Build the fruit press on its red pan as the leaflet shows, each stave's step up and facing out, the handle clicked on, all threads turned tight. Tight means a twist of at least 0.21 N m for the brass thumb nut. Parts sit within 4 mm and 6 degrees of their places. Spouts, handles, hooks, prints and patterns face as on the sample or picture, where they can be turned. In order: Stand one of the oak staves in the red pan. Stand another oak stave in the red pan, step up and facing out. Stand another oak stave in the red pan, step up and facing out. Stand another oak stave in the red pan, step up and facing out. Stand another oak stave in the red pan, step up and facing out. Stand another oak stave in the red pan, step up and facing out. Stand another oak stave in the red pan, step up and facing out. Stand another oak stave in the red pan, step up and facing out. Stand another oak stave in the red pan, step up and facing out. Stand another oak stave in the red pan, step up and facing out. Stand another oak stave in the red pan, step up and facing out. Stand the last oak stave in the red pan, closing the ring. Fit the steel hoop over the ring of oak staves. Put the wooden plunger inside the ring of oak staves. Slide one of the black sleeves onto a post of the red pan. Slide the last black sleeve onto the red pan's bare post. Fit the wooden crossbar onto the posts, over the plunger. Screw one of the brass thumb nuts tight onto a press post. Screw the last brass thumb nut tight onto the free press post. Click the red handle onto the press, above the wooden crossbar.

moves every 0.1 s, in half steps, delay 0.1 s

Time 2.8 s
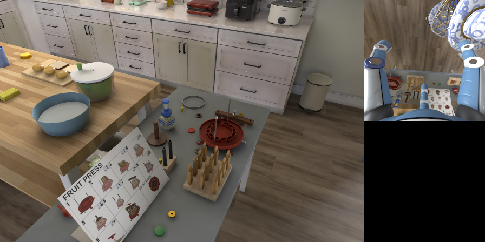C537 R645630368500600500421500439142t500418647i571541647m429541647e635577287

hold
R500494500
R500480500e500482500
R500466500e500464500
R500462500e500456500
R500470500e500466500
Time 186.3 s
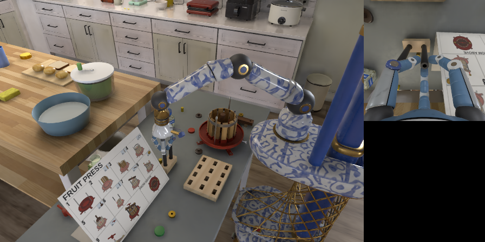C537 R480699458500600500416500446018t500483647i515509647m485508647e555609477

Rt500505500i496498500m505497500
Rt500503498i496498498m504498498
Rt500507496i490494494m510495494
Rt500512493i484491490m515491489
Rt500513493i483490490m516491489
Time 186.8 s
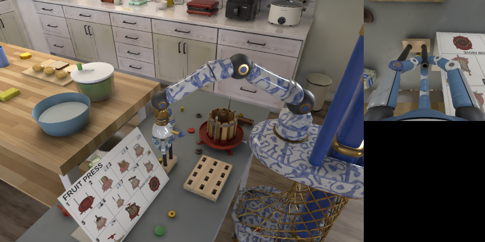C537 R480699458500600500416500446012t500486647i513508647m489507647e555609477

hold
R500500500m515493491
hold
hold
R502484500
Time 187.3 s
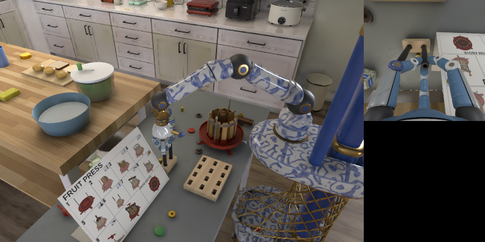C537 R480699458500600500416500446010t500487646i513507646m490506646e555609477

R502466500
R500446500
R500430500
R502408502
R510392505
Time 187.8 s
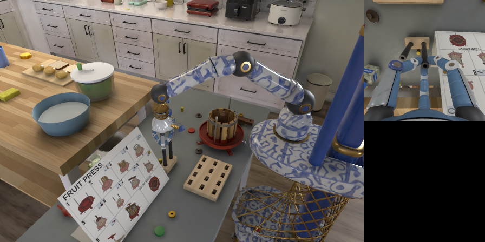C537 R480689458500600500416500446010t500487646i513507646m490506646e557606477

R527390516500506500500
R546396527500510500500
R569414540500514498500
R585432549500518498500
R594444554502520498500
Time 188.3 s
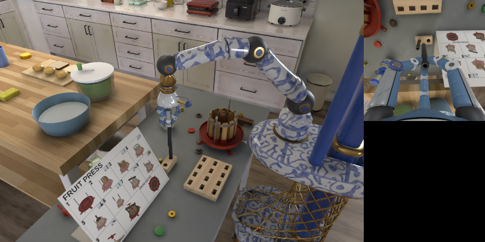C537 R489662463499600500413499451010t500487646i513507646m490506646e569591480

R598448556502520498500
R598450556500522498500
R598450556500522498500
R600450556500522498500
R598450556502520496500
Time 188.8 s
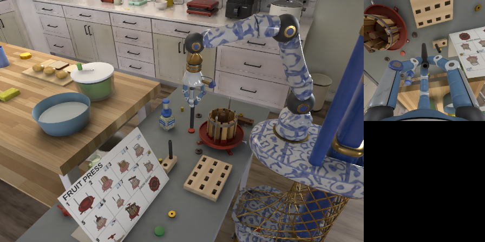C537 R514648477499600500405499469010t500487646i513507646m490506646e595575484

R594454554502520496500i483490489m515494492
R585458551500518498500
R569466542500516498500
R550478529500512498500
R527500516
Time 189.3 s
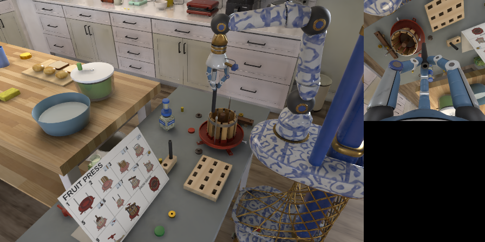C537 R537636490499600499401499485010t500487646i513507646m490506646e618569483

R510516507
R502516502502500498500
hold
R500502500
hold
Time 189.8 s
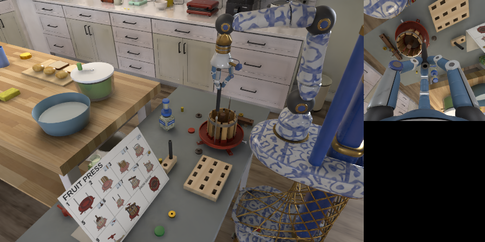C537 R540638493500600500401500488010t500487646i513507646m490506646e621569482

hold
hold
hold
R500512498496500500500
R502524496492500502500
R502526498
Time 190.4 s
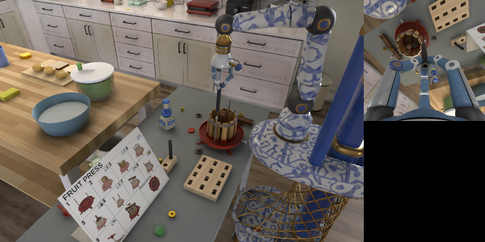C537 R540639492500600499401500488010t500487646i513507646m490506646e621569482

R500520500
R498510502
R498504502
hold
hold
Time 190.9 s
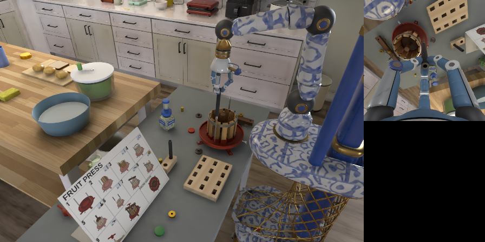C537 R540644492499600497401499488010t500487646i513507646m490506646e621569482

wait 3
R500502500
R500506500t501511494m514493492
R500508500
R500510500
R498510500
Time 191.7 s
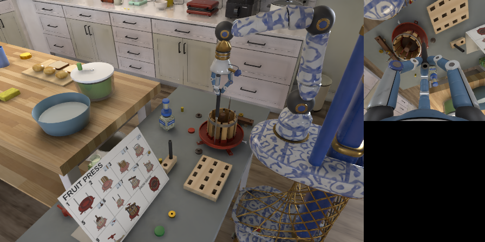C537 R540645492499600497401499488010t500487646i513507646m490506646e621569482

R498510500
R500510500
R502510500
R500510500
R500510500
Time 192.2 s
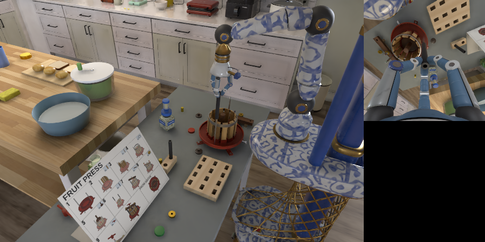C537 R540648492499600497401499488010t500487646i513507646m490506646e620569483

R500510500
R500510500
R500508502
hold
R500500500t501511495i482490489
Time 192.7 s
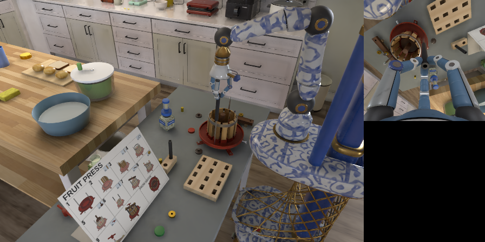C537 R540651492499600497401499488010t500487646i513507646m490506646e619569483

hold
R500500500
R500510500t501511494m514494492
R500528502t501511494
R500542502
R500550502t501511494
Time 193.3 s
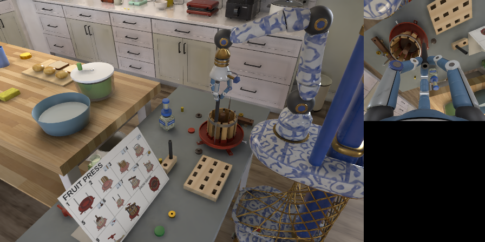C537 R540653492499600497401499488010t500487646i513507646m490506646e619569483

R498556500t501511494
R498564500t501511494
R500568500t501511494
R500568502t501511494i482490488
R500568502t501511495
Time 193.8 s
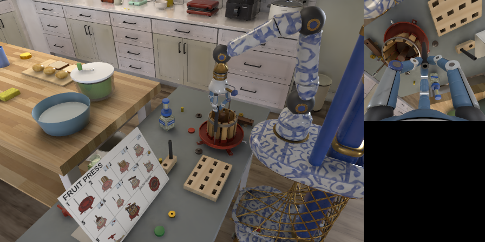C537 R540669492499600497401499488010t500487646i513507646m490506646e613570484

R498568502t501511495
R498560502t501511495m513494493
R498546502t501511494
R498528502t501511494
Rt501511494m512494493
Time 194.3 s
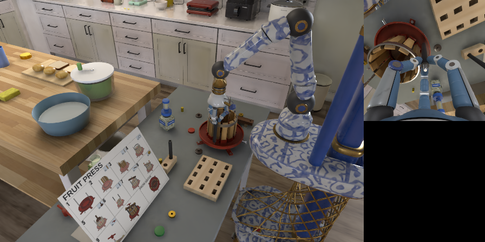C537 R540685492500600497401499487010t500487646i514507646m490506646e604572487

Rt501511494
Rt501511494
R498498504498502500500t502511495
Rt502511495
R498498502500500500500t502511495
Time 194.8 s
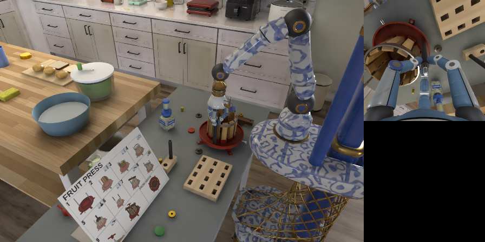C537 R540687492499600496401499488010t500487646i514507646m490506646e603572487

R498500502t502511495
R498504502t502511495
R498508502t502512495m512494494
R500508500t502511495
R500508500t502511494i481491488
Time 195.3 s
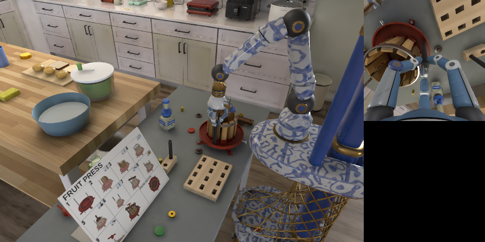C537 R540688492500600496401499488010t500487646i514507646m490506646e602572487

R498508500t502511494m512494493
R498508500t502511494
R500498500t502511494
Rt502511495
Rt502511495
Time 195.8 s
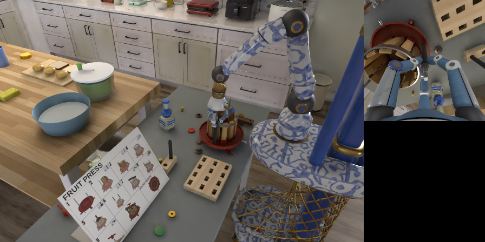C537 R540689492499600496401499488010t500487646i513507646m490506646e602572487

Rt502511494
Rt502511494i482490489
Rt502511494
R498500502t501507497i489494494m508497496
Rt500501499i498499499m501499499
Rt500499500i500501500m499500500
Rt500499500i501501500m499501500
Rt500498500i501501500m498501500
Rt500498500i501501500m498502500
Rt500494500i504503500m494504500
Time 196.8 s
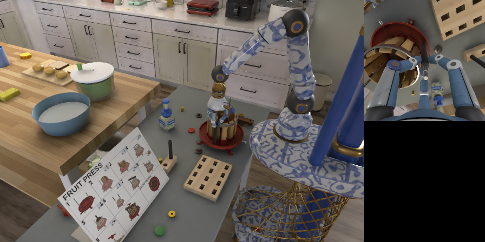C537 R540689492499600496401499488016t500484646i515508646m488506646e601572487

Ri504503500
Ri503502500
Ri501500500
Rm499501500
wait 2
R500474500
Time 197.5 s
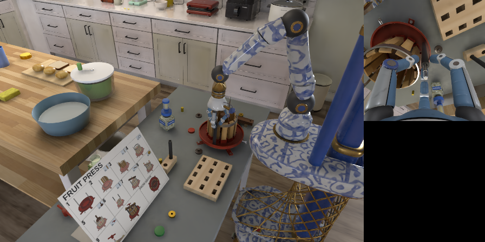C537 R540689492499600496401499488027t500479646i519510646m482510646e601572487

R500446500
R498422498
R492416495t500497500i503502500m497502500
R465440484500498500500t500496500m496502500
R436476472
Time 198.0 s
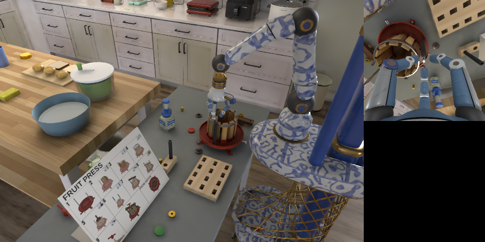C537 R539675492499600496401499488028t500478646i519511646m481511646e609570485

R407508462502498500500
R391524455502498500500
R383532451502496500500
R381534451
R381534449502498502500
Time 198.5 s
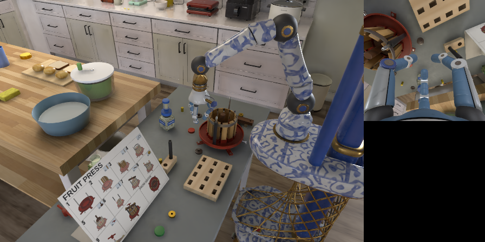C537 R515676482500600498401500485034t500475646i522512646m478513646e589577486

R385532451502498502500
R401534458500496504500
R422534469500498504500
R455534481
R482536493
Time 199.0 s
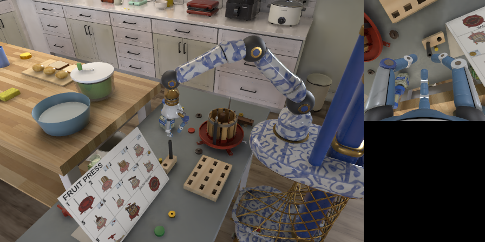C537 R488685471501600500401501483035t500475646i522512646m478513646e565595482

R496524498
R500508500
hold
hold
hold
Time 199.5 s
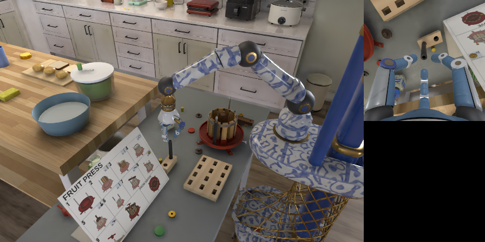C537 R486690470500600500401500483035t500475646i522512646m478513646e562598481

R500500500
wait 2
R500512502
R500526502
R498534502
R500534500
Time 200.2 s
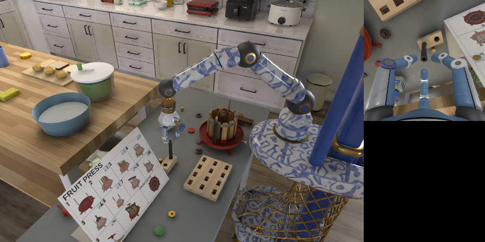C537 R486693470500600500401500483035t500475646i522512646m478513646e561599481

R500528500
R500522500
R500512500
hold
hold
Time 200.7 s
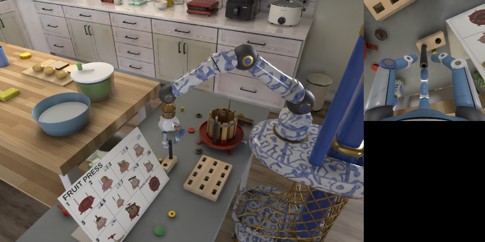C537 R486699470500600500401500483035t500475646i522512646m478513646e559602481

Rt500502500i498499500m502499500
Rt500505500i496498500m503498500
R500500500m503498500
Rt500505500i496498500m504498500
Rt500505500i496498500
Rt500505500i496498500m504498500
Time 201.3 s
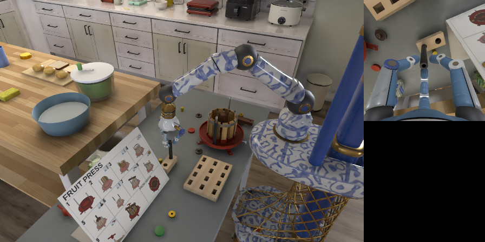C537 R486699470499600500401499483025t500480646i518510646m482510646e559602481

Rt500505500i496498500m504498500
Rt500505500i496498500
Rt500505500i496498500m504498500
Rt500505500i496498500m504498500
Rt500501499i499499499m501499499
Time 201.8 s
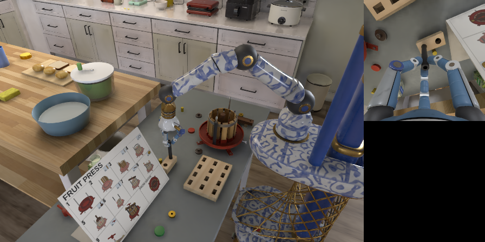C537 R486699470499600500401499483014t500487647i513508647m486509647e559602481

Rt500505497i493496496m507496496
Rt500510494i487492492m513492492
Rt500513493i484491490m516491490
Rt500512494m515491491
Ri485492491
hold
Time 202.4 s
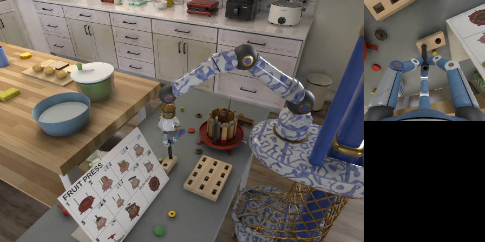C537 R486699470499600500401499483010t500489646i512506646m487508646e559602481

Rt500511494
hold
R500496502
R500484502
R502466500
R502448500
R502430500
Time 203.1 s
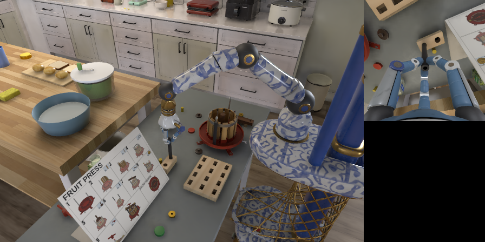C537 R486695470499600500401499483010t500489646i512506646m487508646e561600481

R502408502500498500500
R508392505500496500500
R527392522500492498500i485493492m515490491
R547400539500486498500
R568422558500480500500
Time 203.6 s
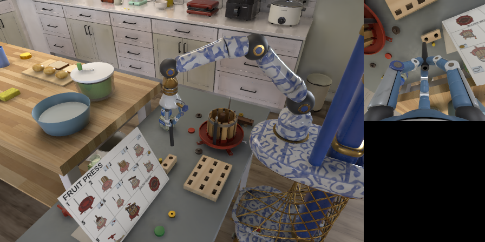C537 R489669473499600500402499479010t500489646i511506646m487508646e568592483

R580444569502476500500
R589458575502472498500
R589462577500472498500
R591464576500472498500
R591464578502472498500
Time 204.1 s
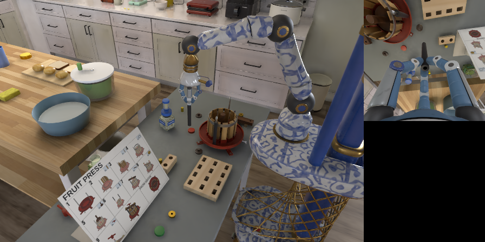C537 R511655491499600499410499457010t500489646i511507646m487507646e590577489

R591464576502472498500
R591464578502472500500
R591464578500472500500
R589462579500472498500
R589462579502472498500
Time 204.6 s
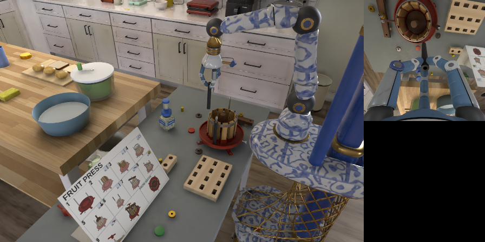C537 R535646511498600499423498436010t500489646i511507646m487507646e611570488

R589464577502472498500
R587466573502472498500
R580468569502474498500
R564474556502480498500
R547484541500486498500
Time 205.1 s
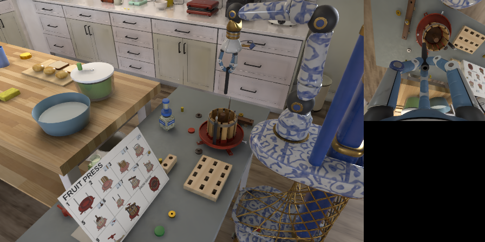C537 R557636530498600499441499419010t500489646i511507646m487507646e624568483

R526504524
R509518511
R500516502
hold
R500502500i485493492m516491491
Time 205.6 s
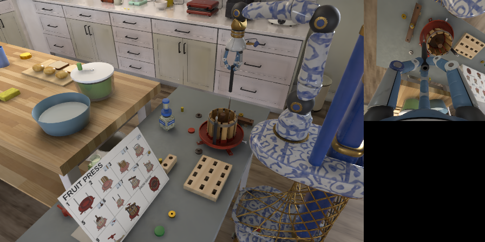C537 R561638534499600499444499417010t500489646i511507646m487507646e625568483

hold
hold
hold
R508510503
R514520505498500500500
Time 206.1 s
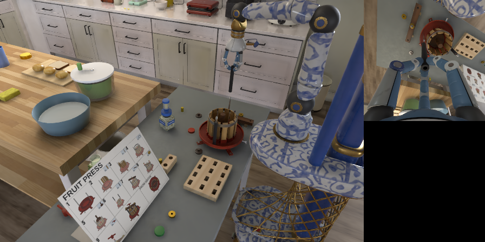C537 R562638534499600499444499417010t500489646i511507646m487508646e625568483

R510522503496500500500
R502518502
R498512500
R500504500
hold
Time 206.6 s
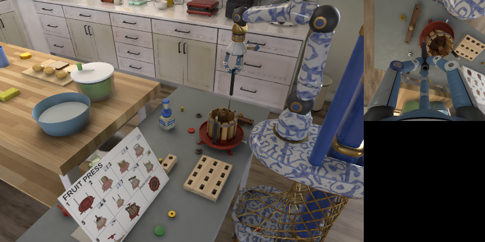C537 R563643535499600497445497417010t500489646i511507646m487508646e625568484

hold
hold
R500502498
R500506498
R498508498
R498510498
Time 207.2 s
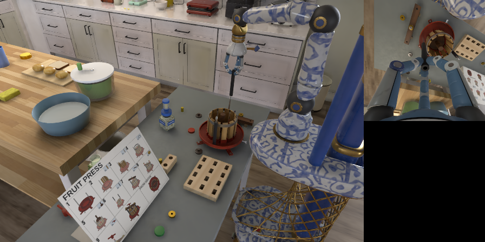C537 R563644535499600497444498417010t500489646i511507646m487508646e625568484

R498510500
R498510500
R500512500
R500512500
R500510500
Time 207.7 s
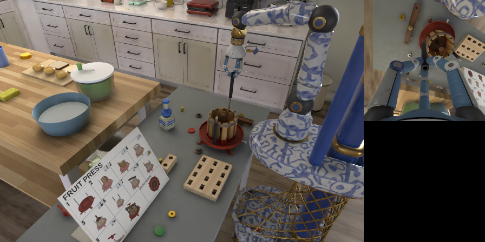C537 R563647534499600497445497417010t500489646i511507646m487508646e625568484

R500510500
R500510500
R500510500
R500508500
Rt499510495m517492490
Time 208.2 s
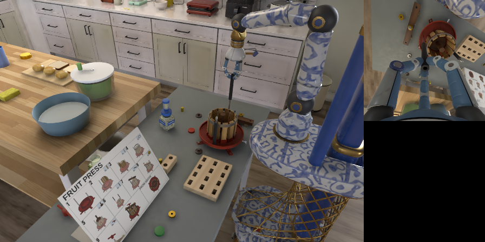C537 R563649534499600498445497417010t500489646i511507646m487508646e624569484

hold
hold
R500522500
R500542502
R498550502
R498554502
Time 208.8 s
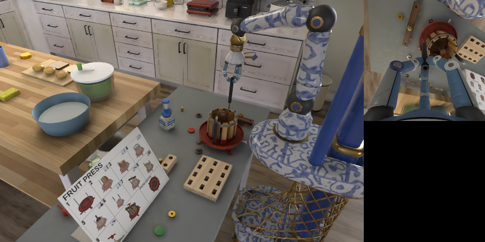C537 R563655535499600497445497417010t500489646i511507646m487508646e623569485

R498560502
R500566502
R500568500t499510495i484494491m516490491
R498568502
R496568502
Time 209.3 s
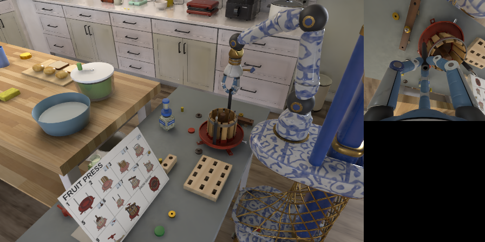C537 R563672535500600497445497417010t500489646i512507646m488508646e618569489

R496566502
R496554502
R496538502
R496520502
hold
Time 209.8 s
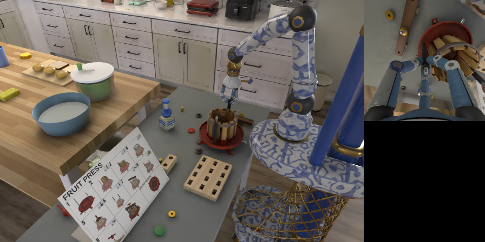C537 R563686534500600497445498417010t500489646i513507646m488508646e611571495

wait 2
R496500502
R498506502t499510495i482495490m514490491
R498510502
R498510502
R498508502
